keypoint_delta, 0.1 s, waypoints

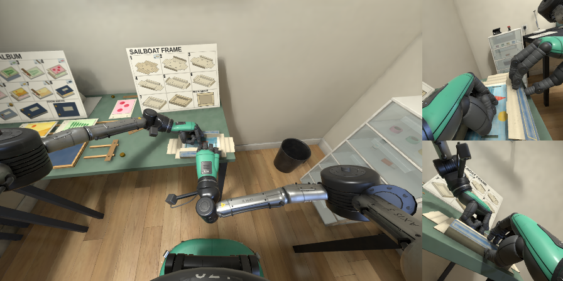R -32 457 309, -3 67 74, -2 -74 67, 16, tips 15 31 125, 21 62 125, 4 62 125, -13 62 121, -28 64 110. L -52 480 375, 48 84 -27, -86 37 -36, 0, tips 21 -44 80, 17 -52 126, 6 -44 74, -10 -40 66, -23 -39 59. Base. Head 1 41. Camera 491, 0 77 64, 100 0 0

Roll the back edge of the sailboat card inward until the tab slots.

R499501506500488511501510491t502512497m500499501r500500500l500500500 L505525496493501496494503496t500500500i499495500m500500500r500500501l500500500 B500500500 E504500
